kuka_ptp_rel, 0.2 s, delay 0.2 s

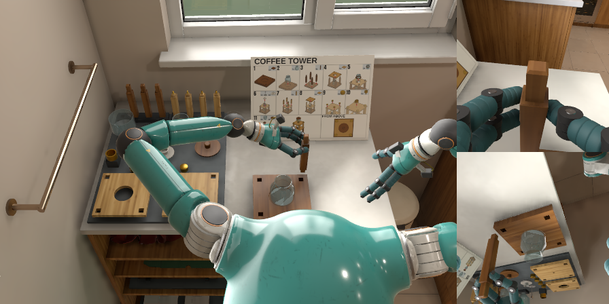R joints 58 94 7 139 -55 77 84, 328 -171 1037, 14 53 -84, -97 25 -1, 126, tips 0 -75 146, 12 74 147, -12 74 147. L joints 104 76 -81 116 -39 22 -144, 491 7 965, 12 -90 -42, -99 -14 2, 15, tips 0 17 144, 12 -15 146, -12 -16 146. Torso joints 388. Base. Camera -471 95 1971, 67 10 -74, 11 -99 -4

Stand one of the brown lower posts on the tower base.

R: PTP_REL {A1 0.02, A2 -0.01, A3 -0.07, A4 -0.04, A5 -0.03, A6 0.00, A7 -0.05}
L: PTP_REL {A1 -0.14, A2 0.98, A3 -1.29, A4 2.41, A5 -1.40, A6 -2.25, A7 0.90}
L: GRIP(0.8)
